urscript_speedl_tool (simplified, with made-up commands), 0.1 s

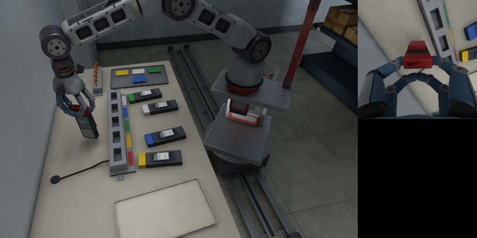R -348 562 674, -1 100 -1, 98 1 -19, 51, tips 19 -32 147, 18 35 147, -18 5 139, -18 -6 139. Base. Camera 744, 0 66 75, 100 0 0

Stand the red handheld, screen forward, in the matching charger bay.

speedl(in_tool([0.000, 0.051, -0.058, 0.01, -0.06, 1.51]), a=5)
rq_move(181)
set_thumb([0.000, -0.041, 0.020])
set_index([0.000, 0.061, 0.030])
set_middle([0.000, 0.054, 0.024])
set_ring([0.000, -0.054, 0.024])
set_base([0.000, 0.000, 0.00])
